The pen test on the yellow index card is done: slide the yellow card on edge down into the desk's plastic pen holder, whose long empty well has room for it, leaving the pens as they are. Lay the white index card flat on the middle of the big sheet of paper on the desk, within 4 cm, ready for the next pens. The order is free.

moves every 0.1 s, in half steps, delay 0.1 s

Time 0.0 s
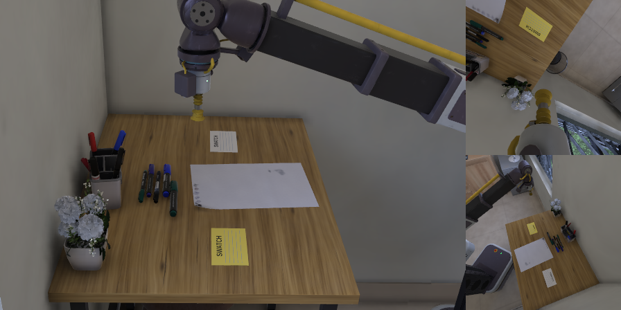C529 R489613481500600500574500433040e513573485

hold
R500508516500498500500
R503524544500496500500
R505538572500494500500
R507548590500492500500
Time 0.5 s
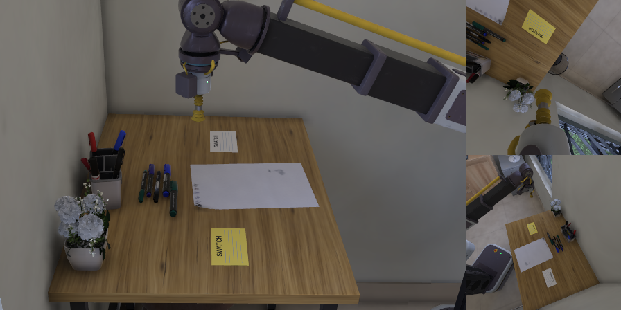C529 R490616486500600500575500434040e513574488

R509552600500490500500
R508556606500490500500
R507552604500490500500
R507552604500490500500
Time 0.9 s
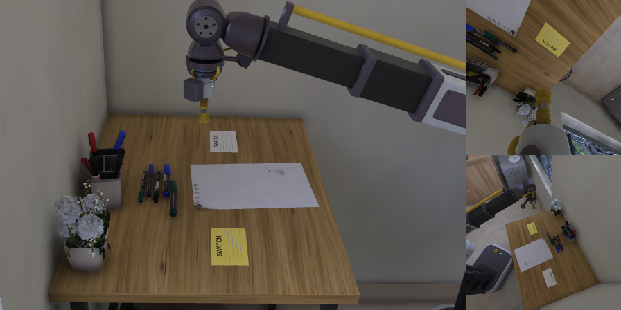C529 R491626506500600500579500439040e515583505

R507552604502490500500
R508552606502490500500
R506554606500490500500
R508552606500490500500
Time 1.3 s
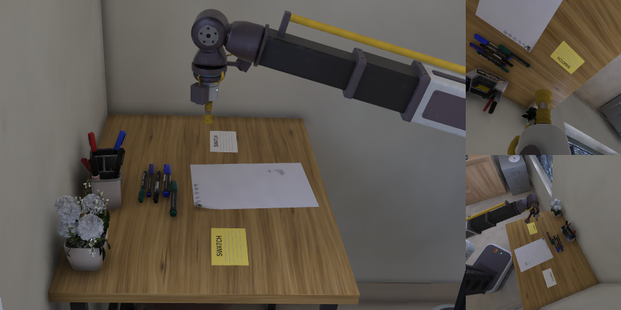C529 R493636527500600500583500444040e517592522

R507550604500490502500
R507550604502490502500
R507550604502490500500
R508552606502490500500
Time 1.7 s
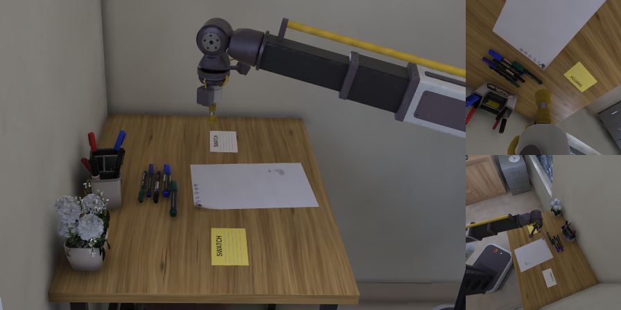C529 R494646547500600500587500450040e519601540

R508548606500490500500
R508548606500490500500
R506548606500490500500
R506550606502490500500
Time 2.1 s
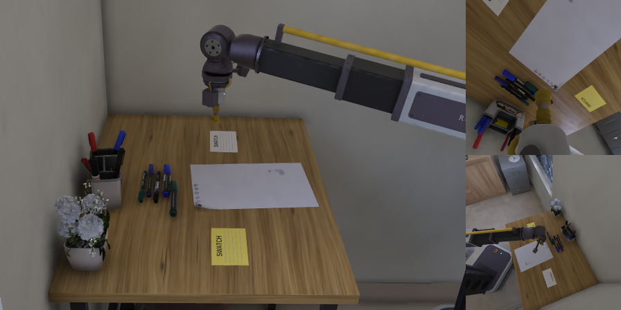C529 R496656568500600500590500456040e520610559

R507550604502490500500
R507550604500492500500
R508552606500492500500
R508552606500490500500
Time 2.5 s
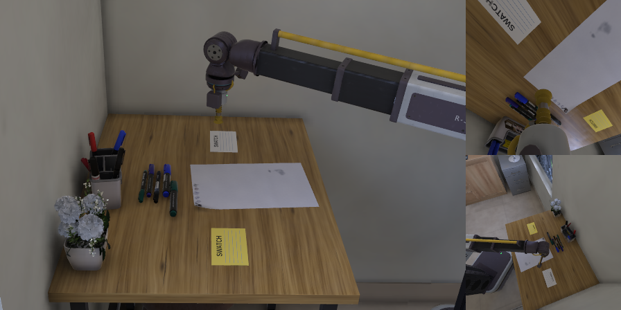C529 R497666589500600499592500462040e520618577

R507554604502490500500
R507554602502490500500
R507558598500492500500
R505560590500494500500
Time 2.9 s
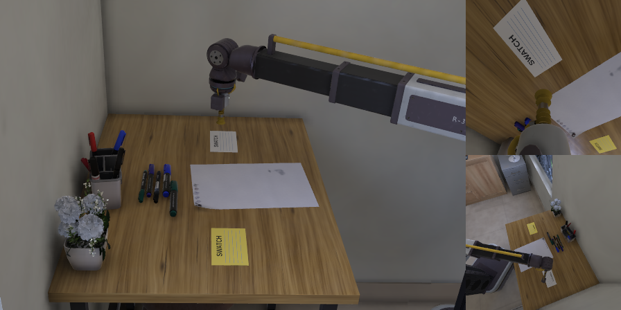C529 R499677609500600500595500468040e521628595

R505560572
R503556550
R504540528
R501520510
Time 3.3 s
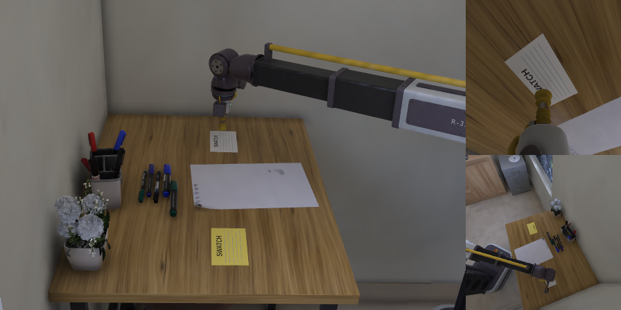C529 R500689622500600500595500470040e521638608

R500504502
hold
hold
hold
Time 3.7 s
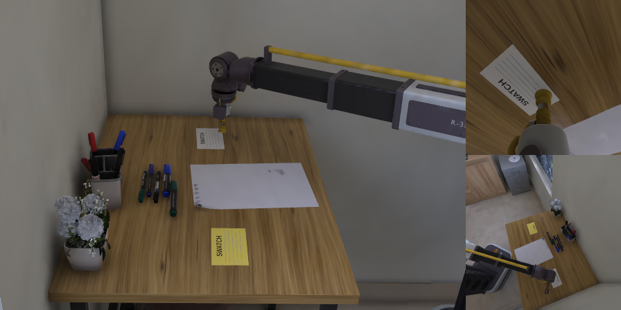C529 R500690623500600500595500470040e521640610

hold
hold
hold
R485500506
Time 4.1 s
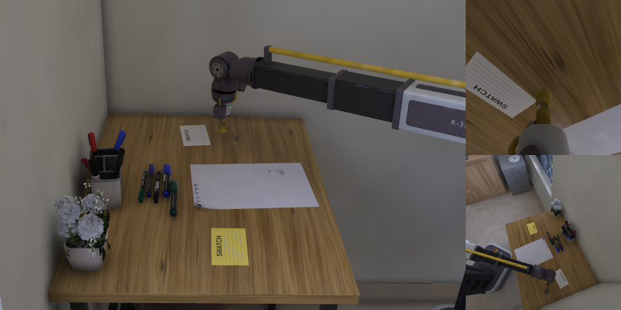C529 R500690623500600500595500470040e521640610

R467500511
R450500518
R446500518
R448498518
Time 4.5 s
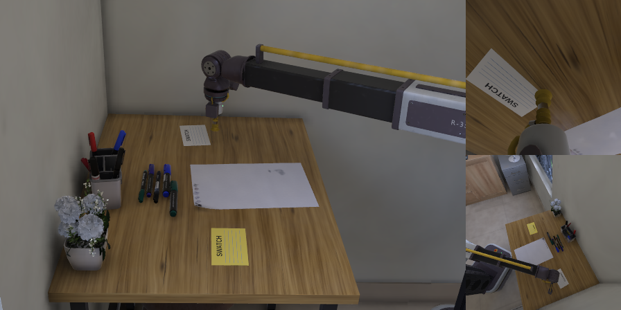C529 R493690625500600500595500470040e516640612

R460498514
R477498507
R490500503
hold
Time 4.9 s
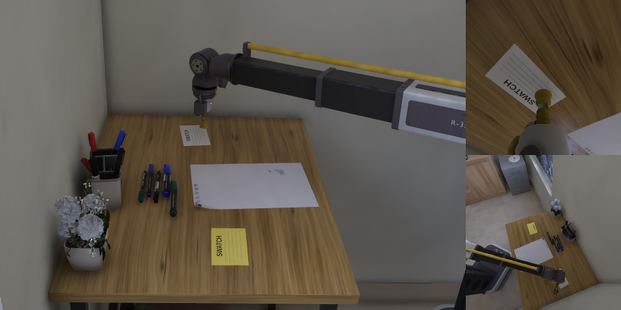C529 R486690628500600500595500470040e508640615

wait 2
R481510507
R464524514
R462536514
R479540507
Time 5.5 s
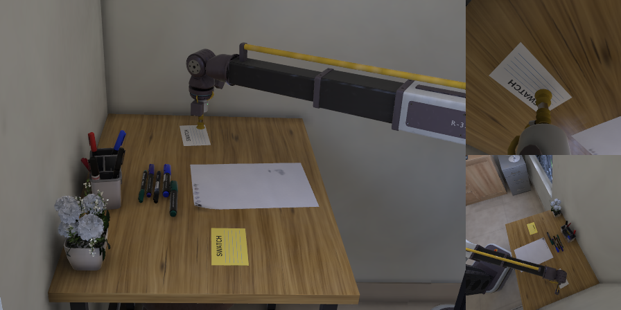C529 R483692629500600500595500470040e504642616

R494532501
R498522500
hold
hold
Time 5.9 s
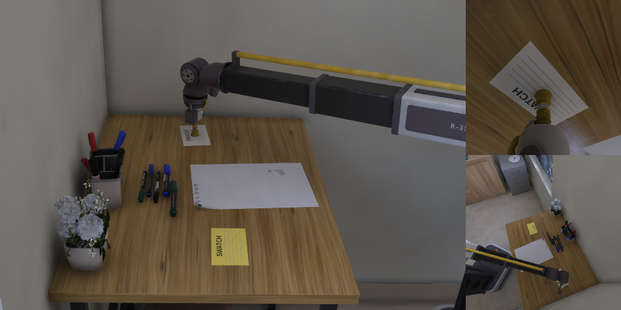C529 R480698630500600500595500470040e501647617

R500502500500500500460
hold
hold
hold
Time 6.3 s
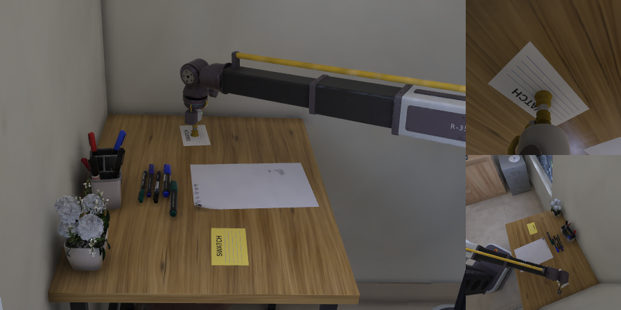C529 R480698630500600500595500470040e501648617

hold
hold
hold
hold
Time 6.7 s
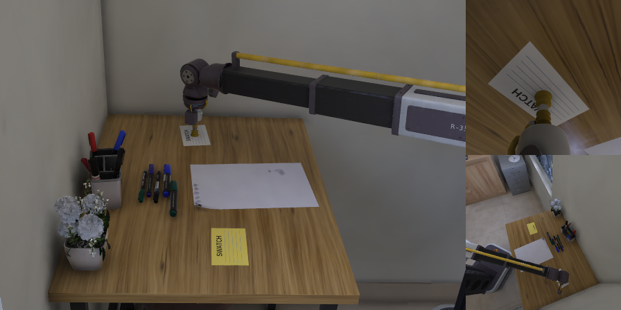C529 R480698630500600500595500470000e501648617

R506474489
R517450475
R534438446
R549446422
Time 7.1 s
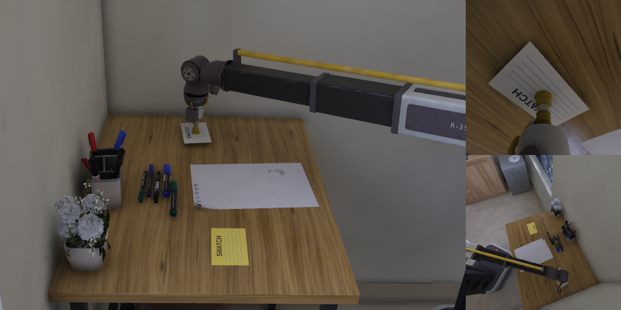C529 R481694628500600500595500470000e503644615

R559460404
R562472400
R564484397
R564492397
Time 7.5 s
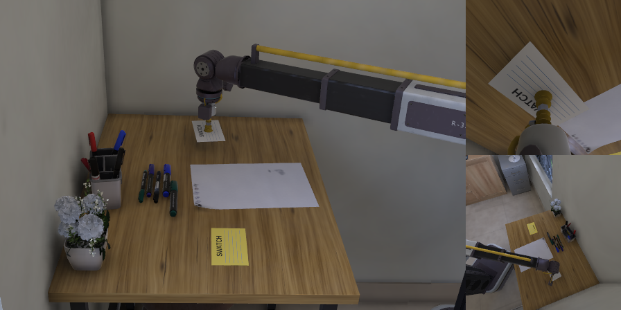C529 R492685611500600500595500470000e514636599

R564498397
R564504397
R564510397
R562516400
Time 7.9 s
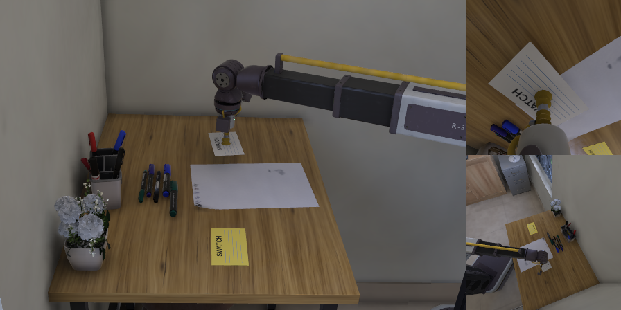C529 R504685591500600500595500470000e527636580

R557524409
R550532418
R539540436
R527544453
